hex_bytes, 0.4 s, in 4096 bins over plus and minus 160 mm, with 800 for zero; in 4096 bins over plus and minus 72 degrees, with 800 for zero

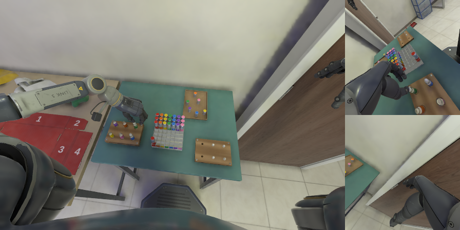R 466 345 300, 0 100 0, 12 0 99, 96, tips 15 -12 123, 21 106 124, 4 106 125, -13 107 122, -28 104 102. L -162 596 329, -2 100 0, -100 -2 7, 20, tips 16 -30 125, 24 -65 125, 6 -64 125, -10 -40 66, -21 -39 60. Base. Head 7 59. Camera 1555, 0 86 52, 100 0 0

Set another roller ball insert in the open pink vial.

8077F77FA8008008000008008008008008008008008008008008008008008008008FE5256818077FE8D5CAD7F18017F27FA811803800800800800800800800800800800800800800800
